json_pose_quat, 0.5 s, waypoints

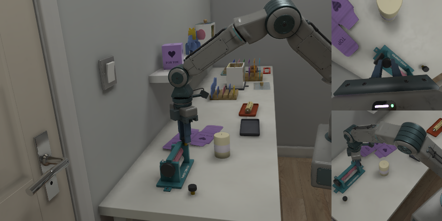R 581 230 105, 0 0 -100, -83 55 0, 24. Base. Camera 122 1201 543, 46 -84 -30, -89 -45 -8
{"arm": {"position": [0.581, 0.230, 0.105], "rotation": [0.001, -0.472, 0.882, 0.000], "gripper": 0.024}, "base": [0.000, 0.000, 0.000]}

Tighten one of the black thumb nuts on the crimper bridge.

{"arm": {"position": [0.582, 0.231, 0.106], "rotation": [0.005, -0.258, 0.966, 0.001], "gripper": 0.035}}
